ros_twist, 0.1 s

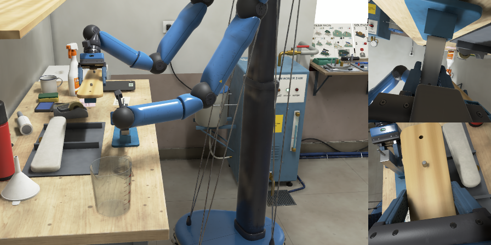R 616 -96 211, 17 62 -77, 96 -26 0, 83. L 534 79 109, -26 -90 -35, 96 -27 -1, 34. Base. Camera 936 1643 726, -36 -86 -37, -92 38 1

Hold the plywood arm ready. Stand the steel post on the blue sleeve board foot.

right_twist: {linear: {x: 0.000, y: 0.000, z: 0.000}, angular: {x: 0.00, y: 0.00, z: 0.00}}
right_gripper: {position: 0.073}
left_twist: {linear: {x: 0.003, y: -0.008, z: -0.076}, angular: {x: 0.00, y: 0.00, z: 0.00}}
left_gripper: {position: 0.000}
cmd_vel: {linear: {x: 0.000, y: 0.000}, angular: {z: 0.00}}
